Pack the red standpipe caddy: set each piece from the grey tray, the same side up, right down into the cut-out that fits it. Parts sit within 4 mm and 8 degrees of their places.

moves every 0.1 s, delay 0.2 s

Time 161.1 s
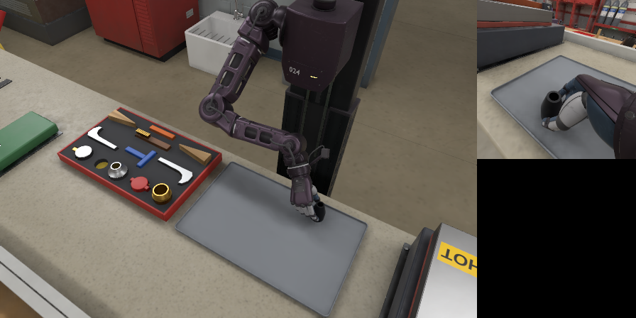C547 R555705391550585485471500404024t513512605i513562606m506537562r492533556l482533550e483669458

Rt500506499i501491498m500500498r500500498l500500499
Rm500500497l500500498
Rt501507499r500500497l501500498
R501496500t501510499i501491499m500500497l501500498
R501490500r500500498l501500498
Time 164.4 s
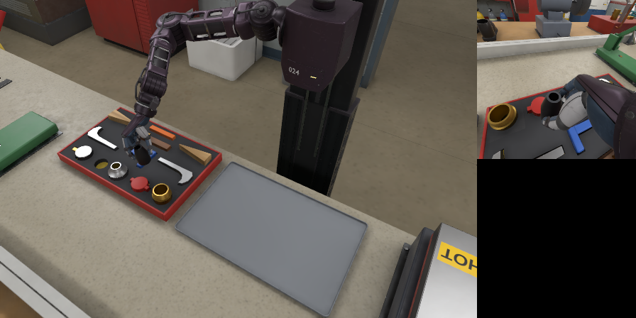C547 R425684427524584452404514475023t513513605i513559605m506538553r491536547l482535543e446635521

R448504515501513499500
R448508514501513499500
R455516513500511499500
R466524510500508500500
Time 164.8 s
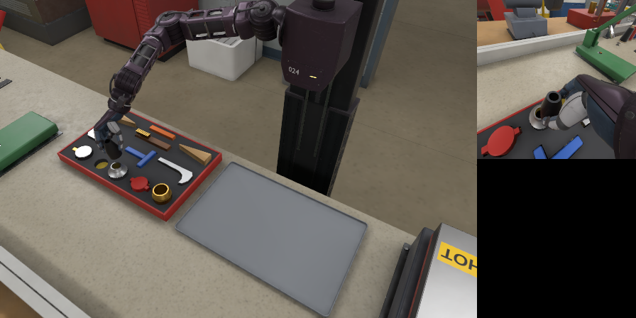C547 R402685433517584449402516493023t513513605i513559605m506538553r491536547l482535543e445633520

R481525506500505501500
R493519502
R500511500
hold
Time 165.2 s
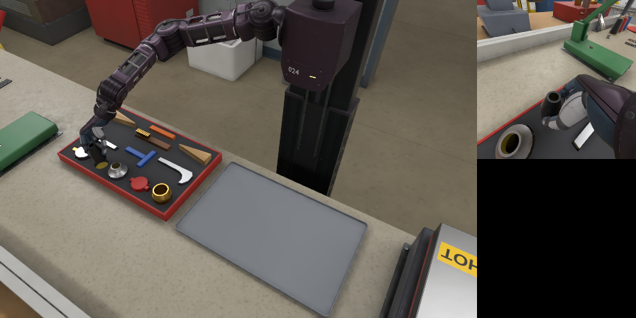C547 R389694437513584447401517503023t513513605i513559605m506538553r491536547l482535543e445638514

hold
hold
hold
hold
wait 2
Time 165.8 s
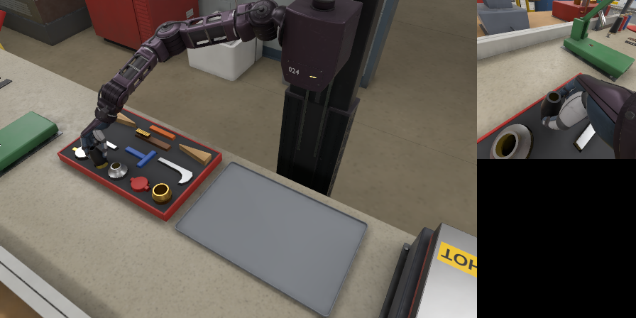C547 R389696437512584447401516503023t513513605i513559605m506538553r491536547l482535543e446639513

R502498500
hold
hold
R502499500500500499500
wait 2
R501500500
R501502499
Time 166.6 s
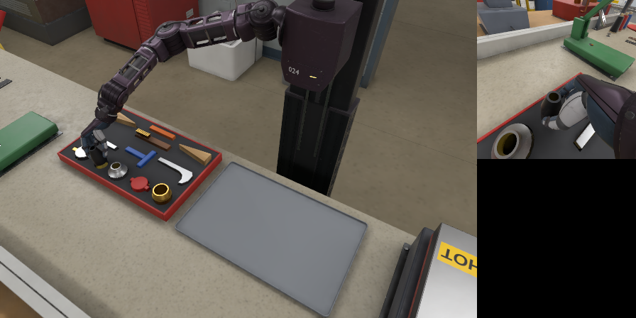C547 R389695437513584447402517503023t513513605i513559605m506538553r491536547l482535543e446639513

R502504499500501501500
R502505499
R501505500
R499503500
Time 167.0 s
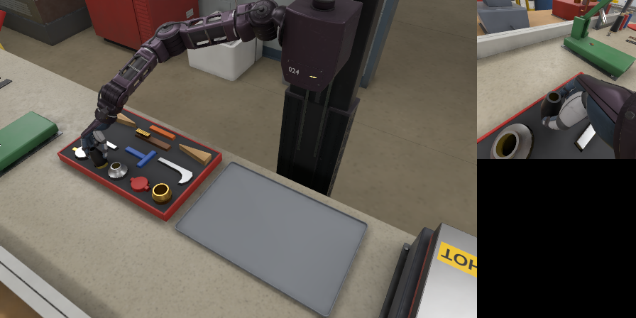C547 R389697436513584447402517503023t513513605i513559605m506538553r491536547l482535543e446640513

R499502500500500501500
R501501500500500504500
R503502500499500507500
R504503500499500510500
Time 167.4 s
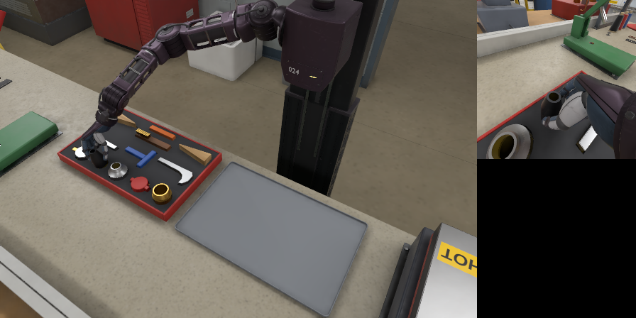C547 R388698436512584447401516504023t513513605i513559605m506538553r491536547l482535543e446640512

R504504500499500510500
R504505499499500508500
R503506499499500505500
R501499499500500499500
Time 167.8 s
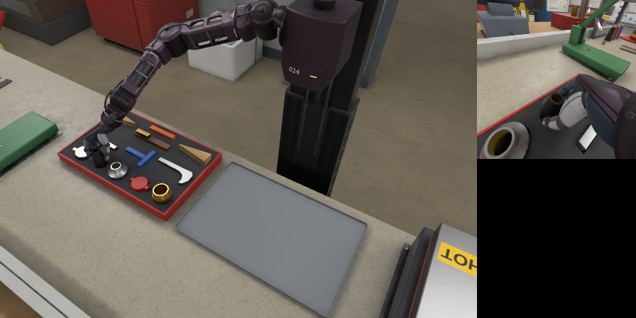C547 R389699437503584446400506504023t513512605i513559605m506538553r491536547l482535543e447642515

R500497499
Rt499510498
hold
hold
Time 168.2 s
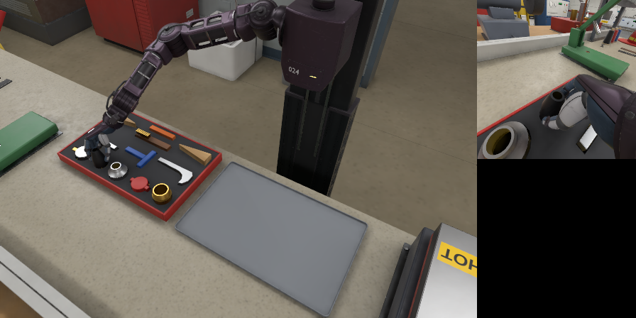C547 R389699437501584446400503504023t514513605i513560605m506538553r491536547l482535543e447642515

hold
R501496500
R501493500
R501491500501500498500
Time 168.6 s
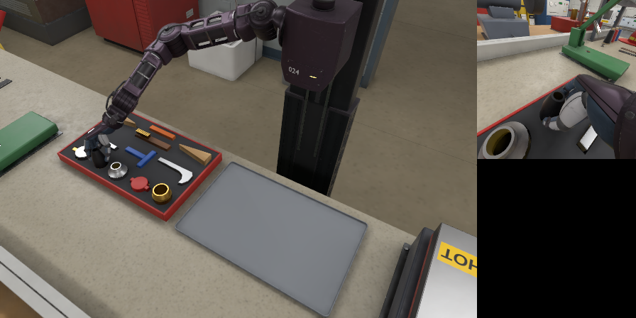C547 R389699437501584446400503504023t512513604i513560605m506538553r491536547l482535543e447642515

R501491499502499497500
R501494499502499497500
R501497499501499497500
hold
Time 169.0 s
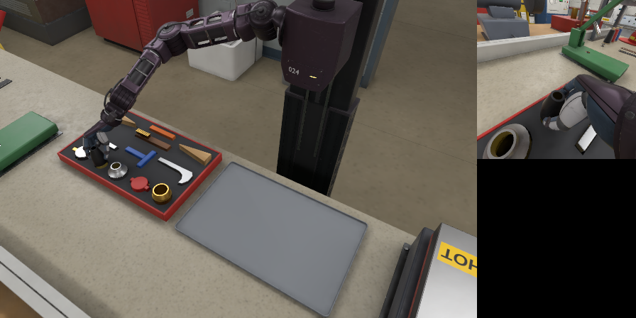C547 R389697437503585447400505503023t512513604i513560605m506538553r491536547l482535543e446640515

Rt502510499
hold
hold
hold
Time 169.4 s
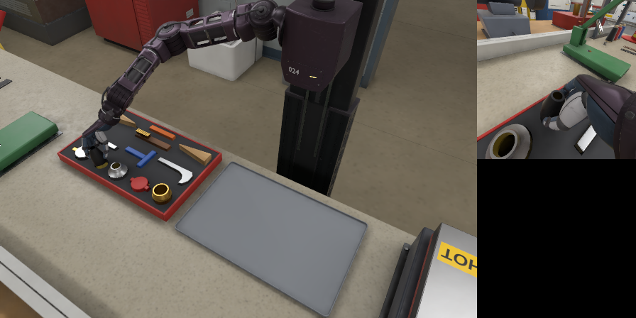C547 R389696437506585448400508502023t512513604i513560605m506538553r491536547l482535543e446640514

R502500500
R501502500
R501503499500500501500
R501504499
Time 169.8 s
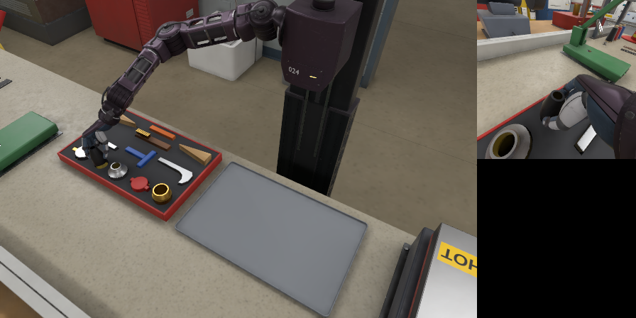C547 R389696437506585448400508502023t513513604i513560605m506538553r491536547l482535543e446640514

R501504500
R499503501
R499502502501501502500
R501501501502501504500
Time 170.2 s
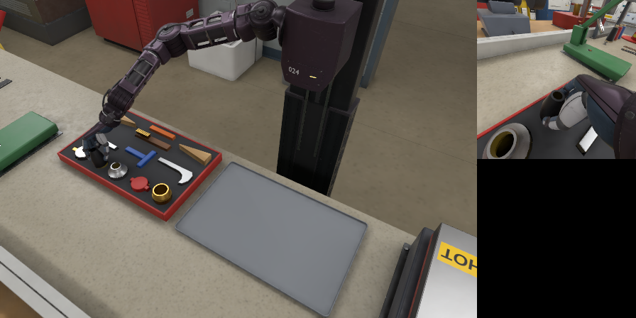C547 R389698436505585448400507502023t513513604i513560605m506538553r491536547l482535543e446641514

R502502499504500507500
R503503498505500509500
R504504498505500509500
R500499499499500498500
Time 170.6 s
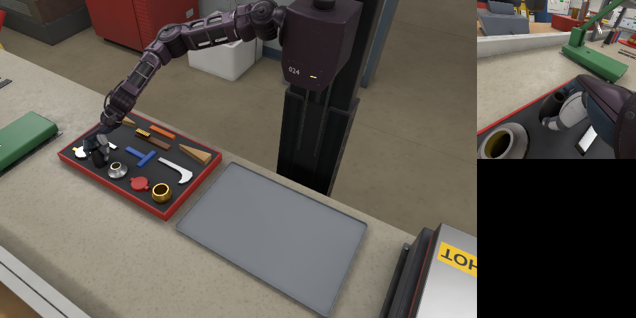C547 R389699437500587450400502503024t513512605i513558605m506538553r491536547l482535543e446642513

hold
hold
hold
hold
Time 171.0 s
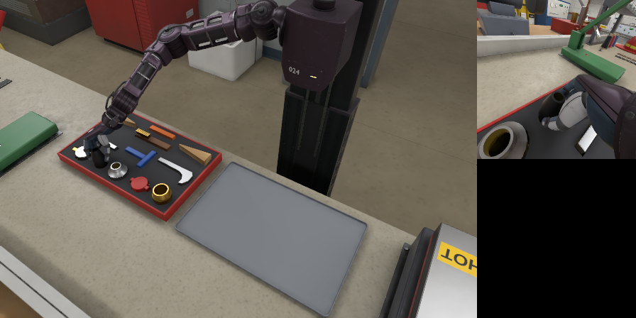C547 R389699437499587451400500503024t514511605i513558605m506538553r491536547l482535543e447642513

hold
R501500500500500501500
R502502499502500504500
R503504498503500507500
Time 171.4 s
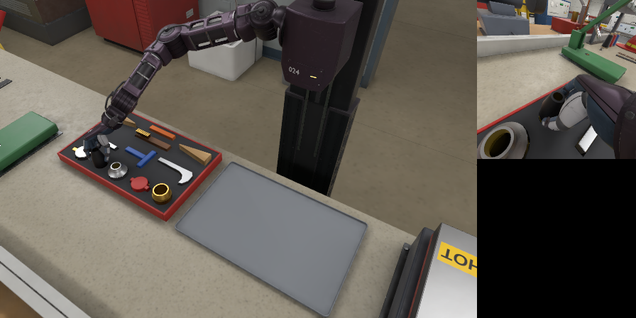C547 R389699437499587451400500503024t514512605i513558605m506538553r491536547l482535543e446642513

R503505497503500507500
R503506497503500506500
R502506497i501493499
hold
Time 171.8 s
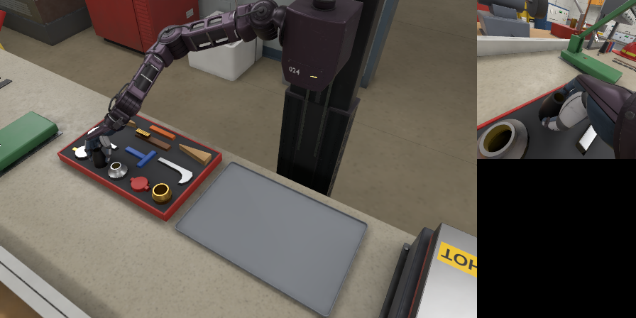C547 R389700437492588453400493503024t514511605i513558605m506538552r491536547l482535543e447643513

R499500499
R499500498
R499500498
hold
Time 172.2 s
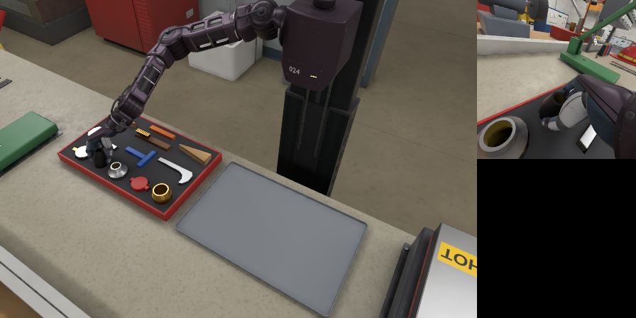C547 R389701437490588454401490503024t514511605i513558605m506538552r491536547l482535543e447644513

hold
hold
R499498498
R499494498500500499500
R497492498501500491500
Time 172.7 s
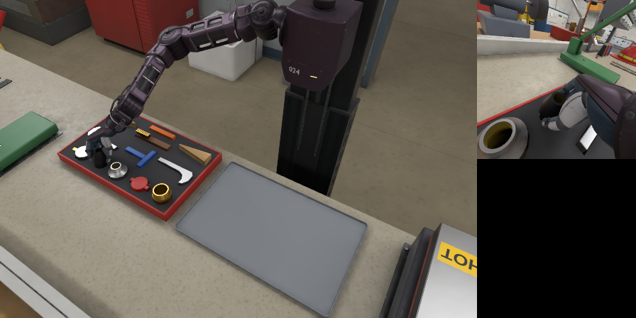C547 R389700437490589455401490503024t514511605i513558605m506538552r491536547l482535543e447644513

R497492499501500483500
R497494499500499481500
R498496500500499484500
R499498500
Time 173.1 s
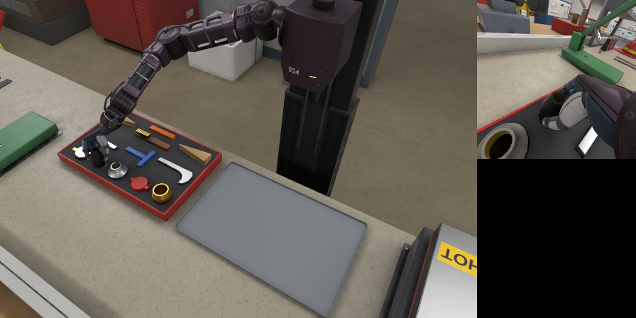C547 R388699436497589455400499503024t513512605i513559605m506538553r491536547l482535543e446641511

R501498500500500497500
hold
hold
hold
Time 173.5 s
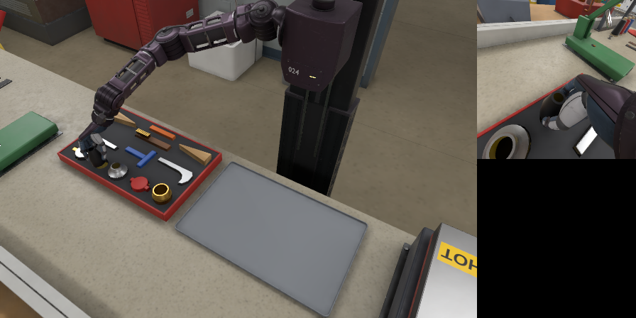C547 R388698436514588456401517502023t513513605i513559606m506538553r491536547l482535543e446640508

R501500500500500500500
R503501500500500498500
R504502500500500497500
R503504500
R502505500500500499500
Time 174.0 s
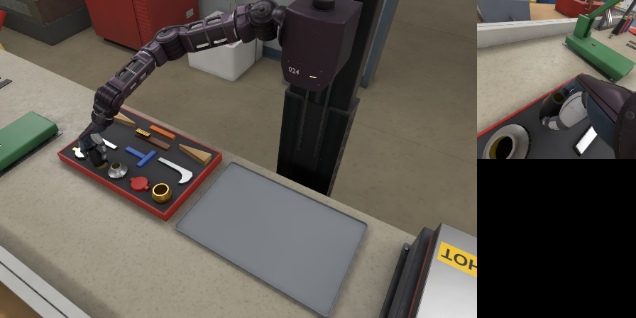C547 R388698436515588455402518502023t513513605i513559606m506538553r491536547l482535543e446641508

R501503501
R499502502
R499503501502500502500
R501503499503500505500
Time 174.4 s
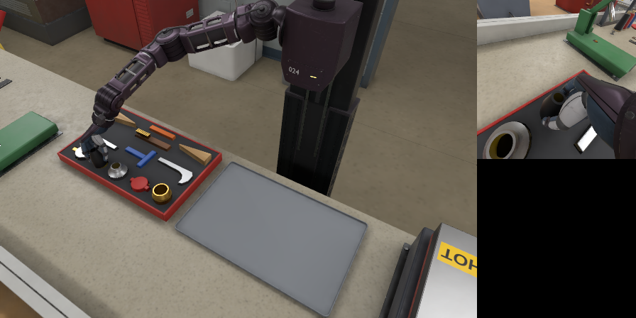C547 R389699436517588455402520502023t514512605i513559605m506538553r491536547l482535543e446641507

R501499499499500499500
hold
hold
hold
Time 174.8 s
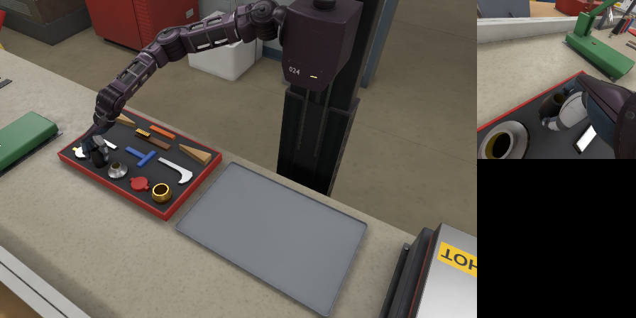C547 R388700437516589456402519502024t514512605i513559605m506538552r491536547l482535543e446641507

hold
hold
R501496500
R501494500
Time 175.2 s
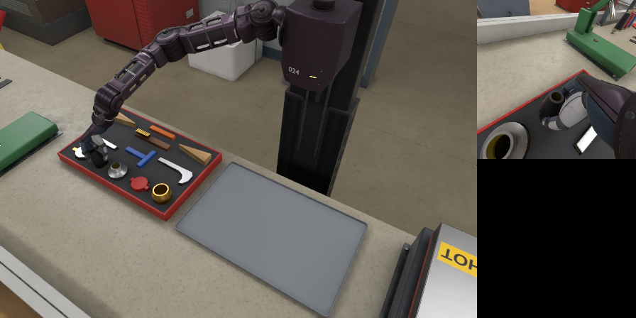C547 R388700437518588455402521502024t514512605i513559605m506538553r491536547l482535543e446641507

R502492500500500501500
R503492500500501502500
R503494501
R503497501
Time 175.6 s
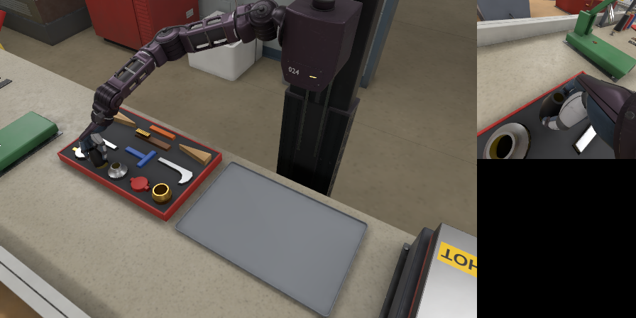C547 R388698436517588455402520502023t514513605i513559606m506538553r491536547l482535543e446641508

R503499501
hold
R502499500500500501500
hold
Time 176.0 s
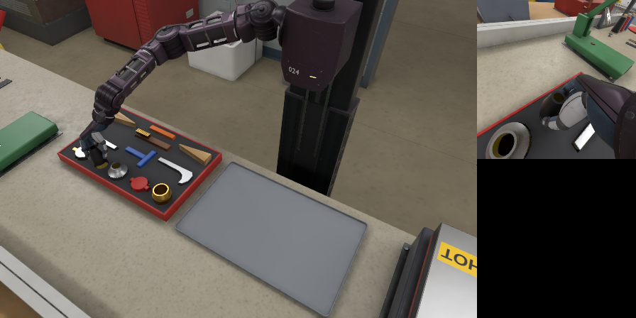C547 R389697437516588455402519503023t514513605i513559606m506538553r491536547l482535543e446640509

hold
hold
R501500500
R501502500500500499500
R501504500
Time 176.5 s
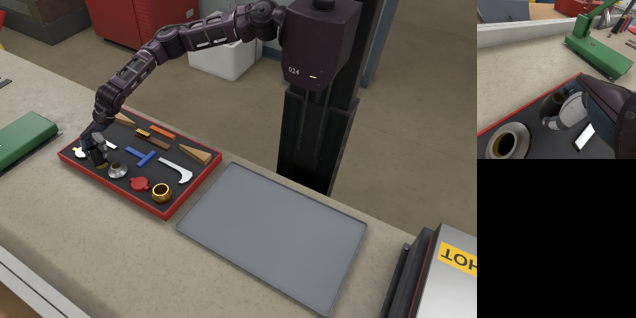C547 R389697437515588455402518503023t514513605i513559606m506538553r491536547l482535543e446640509

R502505500
R501504500
R499502501
R499502502501500502500
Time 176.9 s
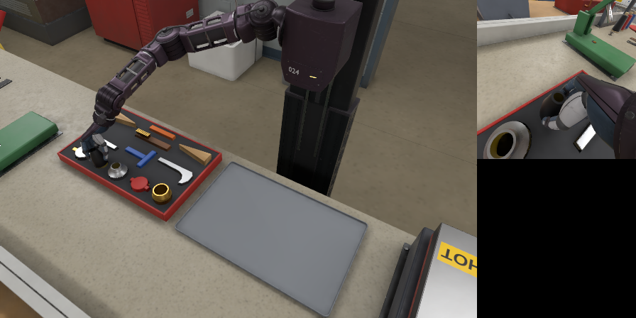C547 R389699437516588455402519503023t514513605i513559606m506538553r491536547l482535543e446641509

R501502501503500505500
R502502499504500507500
R503503498505500509500
R504502498505500509500
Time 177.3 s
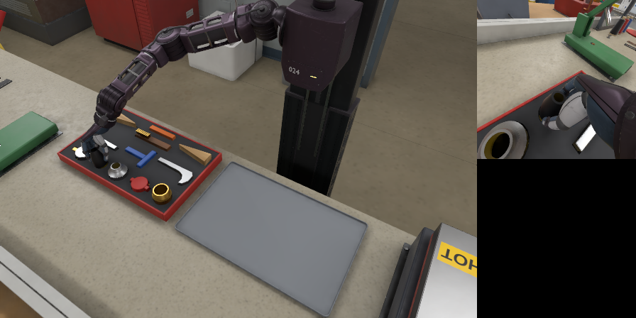C547 R388700437513589457401516503023t514512605i513559606m506538552r491536547l482535543e446641508

R504502499505500508500
R503501499503500505500
hold
R502499499500500501500
